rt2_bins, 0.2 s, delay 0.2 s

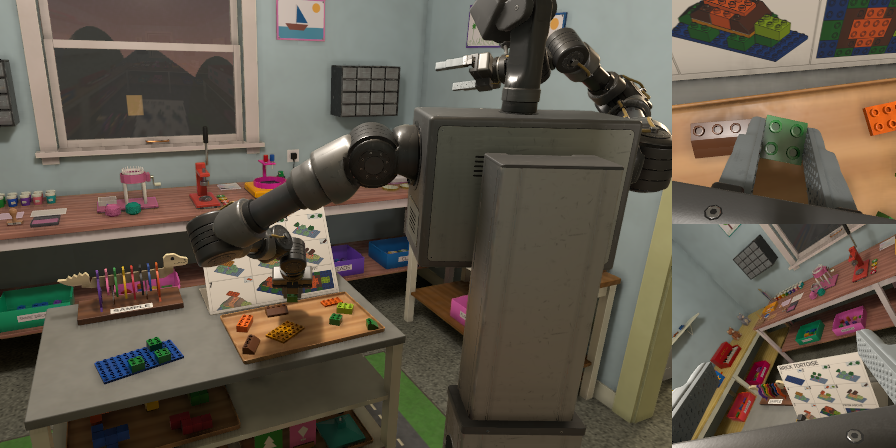R 488 33 696, 55 82 -16, 71 -56 -43, 110. L 483 443 68, 57 5 -82, 8 -100 0, 30. Base. Camera -878 341 738, 95 -2 -31, -1 -100 2

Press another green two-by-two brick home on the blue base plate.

0 128 128 128 128 128 128 0 107 161 130 128 128 141 254 128 128 128
